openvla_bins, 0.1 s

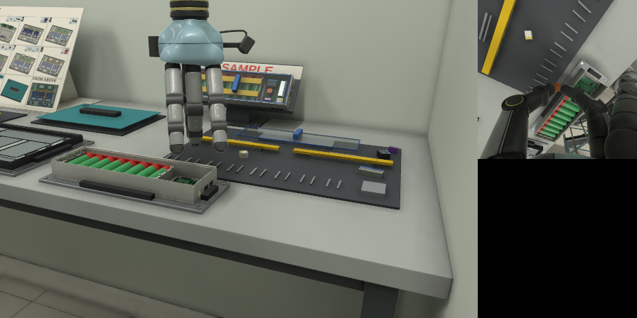R -74 -48 685, 1 96 28, 16 28 -95, 9, tips 0 -16 176, 30 115 165, 0 16 178, -30 114 166. Base. Camera 269, 2 -94 -34

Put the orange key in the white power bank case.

123 137 111 128 128 128 0 128 128 128 128 130 127 128 128 128 128 128 128 128 128 128
